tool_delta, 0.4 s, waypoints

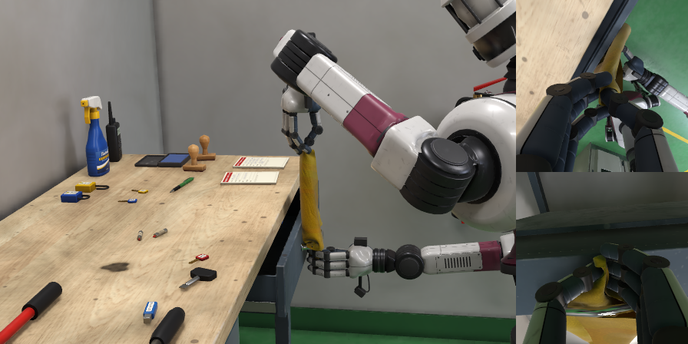R 114 701 1692, -98 0 19, -19 0 -98, 1, tips 0 -7 141, 23 7 144, 0 11 145, -23 7 145. L 92 413 1693, 0 100 0, 96 0 29, 0, tips 0 7 145, 23 2 144, 0 -8 150, -23 6 144. Camera 1451, -1 27 96, 100 4 0

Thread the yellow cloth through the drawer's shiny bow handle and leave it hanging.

R510499496498505499499t500506498i500497500m500493499r500496499 L499505520500499500501t500487494i500500500m500515494r500500500
